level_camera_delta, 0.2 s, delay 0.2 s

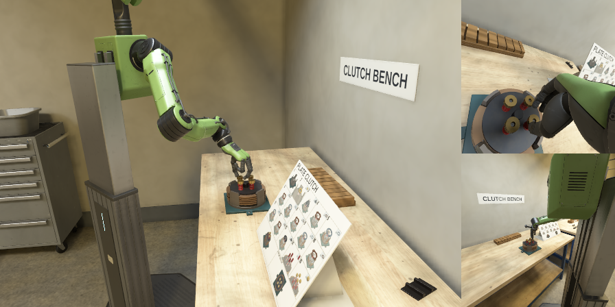R 20 511 1251, 1 100 1, 84 0 -54, 26, tips 14 26 124, 24 67 125, 6 68 125, -10 40 66. Base. Camera 646, -2 32 95, 100 5 0

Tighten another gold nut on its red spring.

R496502496500495500501t500500500i500500500m500500500r500500500 B500500500
